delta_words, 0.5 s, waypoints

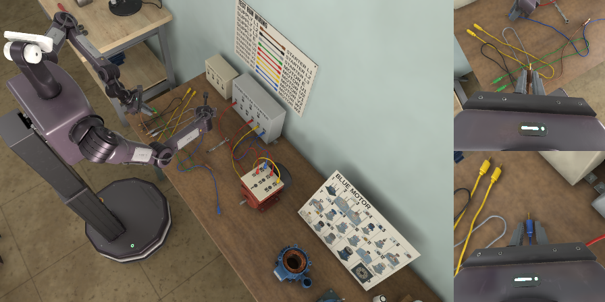R -113 1504 1074, -1 81 58, 100 -1 2, 23. L -378 1365 980, 56 83 3, 5 0 -100, 11. Base. Camera 1520, 0 87 49, 100 0 0

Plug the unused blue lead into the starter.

R right 0 tipaway 0 close 21 L right 0 close 11 B500500500
